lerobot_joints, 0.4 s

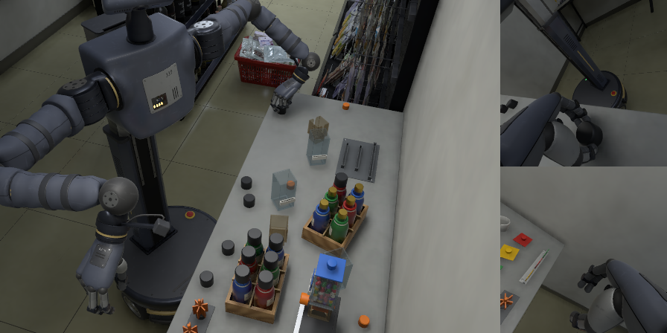R joints 104 72 -97 105 59 -102 97, 510 -475 1091, 0 0 -100, 35 -94 0, 38, tips 15 20 125, 23 74 125, 6 74 125, -10 40 66, -22 39 60. L joints 99 111 -133 89 113 -84 -143, 146 555 826, 0 0 -100, 38 92 0, 33, tips 15 -22 124, 24 -70 126, 6 -70 125, -10 -40 65, -21 -39 58. Torso joints 727. Base. Camera 1015 -645 1927, -47 54 -70, 75 67 2
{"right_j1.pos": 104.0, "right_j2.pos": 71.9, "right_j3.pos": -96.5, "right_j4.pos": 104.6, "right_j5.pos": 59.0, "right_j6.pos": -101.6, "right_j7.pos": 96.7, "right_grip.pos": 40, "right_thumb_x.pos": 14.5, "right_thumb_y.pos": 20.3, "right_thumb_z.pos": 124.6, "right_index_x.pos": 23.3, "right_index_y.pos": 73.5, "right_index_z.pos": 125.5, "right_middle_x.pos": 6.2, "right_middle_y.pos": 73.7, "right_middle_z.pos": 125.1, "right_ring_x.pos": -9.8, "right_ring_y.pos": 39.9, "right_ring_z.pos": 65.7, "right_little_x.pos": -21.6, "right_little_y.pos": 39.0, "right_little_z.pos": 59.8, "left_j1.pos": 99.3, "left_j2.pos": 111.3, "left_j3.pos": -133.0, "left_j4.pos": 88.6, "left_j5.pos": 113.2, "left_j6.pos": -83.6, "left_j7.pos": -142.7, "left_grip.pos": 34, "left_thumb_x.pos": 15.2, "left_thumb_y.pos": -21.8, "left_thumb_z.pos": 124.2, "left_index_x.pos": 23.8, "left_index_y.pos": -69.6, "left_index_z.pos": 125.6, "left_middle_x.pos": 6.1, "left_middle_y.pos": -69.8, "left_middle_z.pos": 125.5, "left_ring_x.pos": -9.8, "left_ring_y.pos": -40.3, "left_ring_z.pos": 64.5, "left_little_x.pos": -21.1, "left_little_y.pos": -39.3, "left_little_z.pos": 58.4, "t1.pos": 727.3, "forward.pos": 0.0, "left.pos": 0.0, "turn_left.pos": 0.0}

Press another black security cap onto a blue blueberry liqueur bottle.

{"right_j1.pos": 103.8, "right_j2.pos": 72.0, "right_j3.pos": -96.6, "right_j4.pos": 104.7, "right_j5.pos": 58.9, "right_j6.pos": -101.4, "right_j7.pos": 96.8, "right_grip.pos": 39, "right_thumb_x.pos": 14.6, "right_thumb_y.pos": 20.4, "right_thumb_z.pos": 124.6, "right_index_x.pos": 23.3, "right_index_y.pos": 73.6, "right_index_z.pos": 125.5, "right_middle_x.pos": 6.2, "right_middle_y.pos": 73.8, "right_middle_z.pos": 125.1, "right_ring_x.pos": -9.8, "right_ring_y.pos": 39.8, "right_ring_z.pos": 65.6, "right_little_x.pos": -21.4, "right_little_y.pos": 39.0, "right_little_z.pos": 59.9, "left_j1.pos": 99.0, "left_j2.pos": 112.8, "left_j3.pos": -129.8, "left_j4.pos": 90.1, "left_j5.pos": 112.1, "left_j6.pos": -86.1, "left_j7.pos": -141.3, "left_grip.pos": 18, "left_thumb_x.pos": 16.6, "left_thumb_y.pos": -39.3, "left_thumb_z.pos": 120.3, "left_index_x.pos": 22.8, "left_index_y.pos": -59.6, "left_index_z.pos": 123.5, "left_middle_x.pos": 6.1, "left_middle_y.pos": -60.7, "left_middle_z.pos": 122.4, "left_ring_x.pos": -9.8, "left_ring_y.pos": -40.1, "left_ring_z.pos": 60.5, "left_little_x.pos": -20.3, "left_little_y.pos": -39.3, "left_little_z.pos": 54.9, "t1.pos": 729.0, "forward.pos": 0.0, "left.pos": 0.0, "turn_left.pos": 0.0}
